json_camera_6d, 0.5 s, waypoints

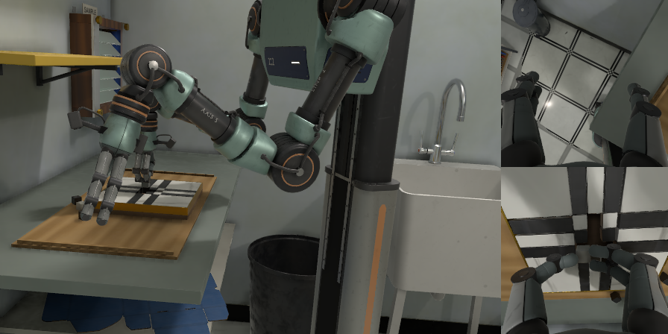R -297 41 1301, -7 97 22, -5 22 -97, 14, tips 0 -17 130, 12 14 131, -12 14 131. L -248 60 723, -34 94 -6, -37 -7 92, 126, tips 0 75 145, 12 -74 147, -12 -74 147. Base. Camera 410, 6 -97 -22
{"right": {"position": [-0.297, 0.041, 1.301], "rotation": [0.997, 0.074, -0.032, -0.047, 0.219, -0.974], "gripper": 0.014, "thumb": [0.000, -0.017, 0.130], "index": [0.012, 0.014, 0.131], "middle": [-0.012, 0.014, 0.131]}, "left": {"position": [-0.248, 0.060, 0.723], "rotation": [-0.864, -0.337, -0.375, -0.373, -0.073, 0.925], "gripper": 0.126, "thumb": [0.000, 0.075, 0.145], "index": [0.012, -0.074, 0.147], "middle": [-0.012, -0.074, 0.147]}, "base": [0.000, 0.000, 0.000]}

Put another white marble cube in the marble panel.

{"right": {"position": [-0.298, 0.056, 1.305], "rotation": [0.996, 0.076, -0.039, -0.054, 0.219, -0.974], "gripper": 0.000, "thumb": [0.000, -0.012, 0.127], "index": [0.012, 0.009, 0.129], "middle": [-0.012, 0.008, 0.128]}, "left": {"position": [-0.249, 0.060, 0.724], "rotation": [-0.863, -0.338, -0.376, -0.374, -0.075, 0.925], "gripper": 0.126, "thumb": [0.000, 0.075, 0.145], "index": [0.012, -0.074, 0.147], "middle": [-0.012, -0.074, 0.147]}, "base": [0.000, 0.001, 0.000]}
